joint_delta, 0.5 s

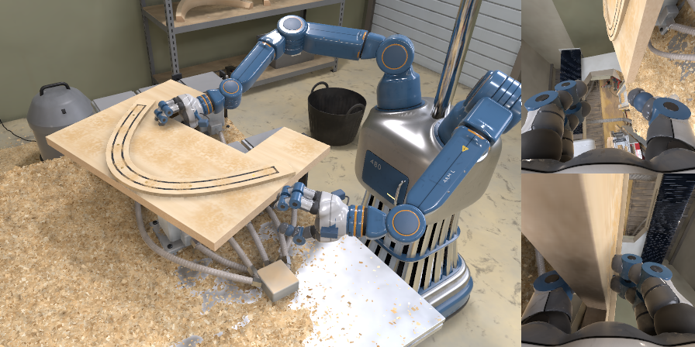R joints 49 67 55 80 -9 -27 -63, 755 -330 213, 99 -1 -16, 16 -1 99, 20, tips 0 -30 117, 15 12 113, -15 13 112. L joints 21 52 0 71 -94 -57 49, 711 221 268, 70 -71 -10, -8 7 -99, 47, tips 0 36 116, 16 -34 117, -15 -34 117. Torso joints 56. Camera 1101 742 855, -42 -68 -60, -85 53 1

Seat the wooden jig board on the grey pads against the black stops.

R587454515604516409502485t500521490i500496498m500499500 L501496501507502499496501t500500500i500499500m500499500
